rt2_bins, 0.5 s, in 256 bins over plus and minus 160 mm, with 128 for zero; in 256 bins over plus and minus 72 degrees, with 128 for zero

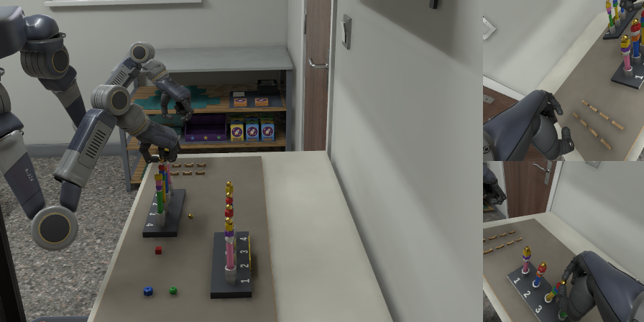R 419 -25 930, -9 23 -97, 94 35 0, 2, tips 18 34 106, 18 57 108, 7 44 67, -10 42 60, -22 40 54. L 420 322 920, 0 0 -100, -93 37 0, 14, tips 17 -27 107, 17 -67 107, 7 -43 74, -10 -40 66, -22 -39 60. Base. Camera 631 -1271 1462, -1 92 -39, 100 0 -3

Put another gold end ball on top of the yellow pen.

0 128 128 122 128 128 128 254 128 128 128 128 128 128 128 128 128 128 128 128 128 128 128 128 128 128 128 128 128 217 128 128 128 128 128 128 128 128 128 128 128 128 128 128 128 128 128 128
